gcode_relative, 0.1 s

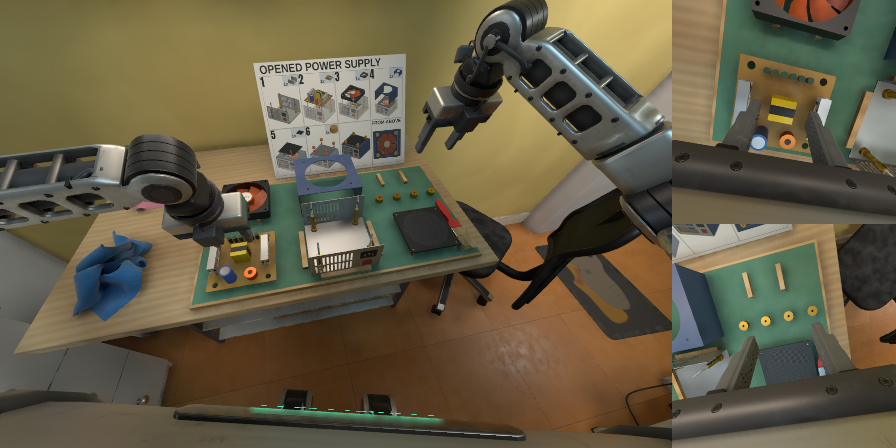R 563 -191 187, 27 7 -96, 24 -97 0, 60. L 360 219 96, 23 6 -97, 24 -97 0, 51. Base. Head 3 51. Camera 116 4 458, 62 3 -78, 5 -100 0

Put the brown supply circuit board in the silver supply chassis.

T1 G91 G1 X2.1 Y8.7 Z17.9 A0.4 B-1.7 C-0.1 S63.5
